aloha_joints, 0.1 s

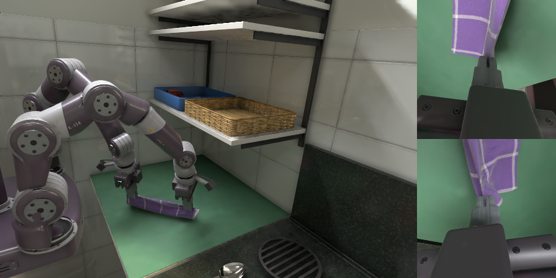R joints 5 3 48 84 19 35 -153, 470 -181 905, 19 17 -97, 70 67 26, 2. L joints -49 15 18 114 -26 37 23, 323 -22 905, 19 19 -96, -71 -66 -26, 2. Torso joints 637. Base. Camera 100 -836 1415, 53 79 -33, 84 -54 6
[-0.852, 0.264, 0.312, 1.982, -0.450, 0.654, 0.402, 0.02, 0.081, 0.054, 0.840, 1.474, 0.331, 0.619, -2.668, 0.02, 0.637, 0.000, 0.000, 0.000]

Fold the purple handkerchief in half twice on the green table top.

[-0.834, 0.312, 0.321, 1.991, -0.183, 0.539, 0.172, 0.03, 0.069, 0.117, 0.825, 1.489, 0.097, 0.642, -2.472, 0.04, 0.637, 0.000, 0.000, 0.000]
